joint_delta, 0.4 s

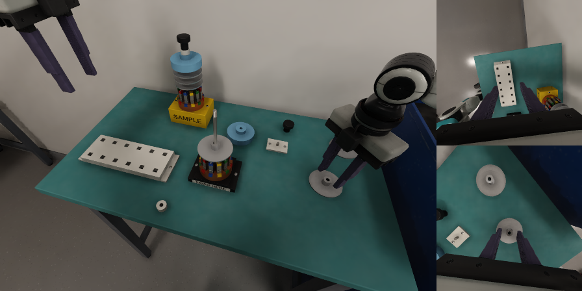R joints 94 53 -99 107 91 -84 116, 446 -249 39, 0 0 -100, -88 -47 0, 42. L joints 114 47 -97 74 103 -104 -74, 523 340 228, 0 0 -100, 98 -19 0, 60. Torso joints 344. Base. Head 5 49. Camera 148 6 461, 66 5 -75, 8 -100 0

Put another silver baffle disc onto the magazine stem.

R484498495501486514504490 B500500500
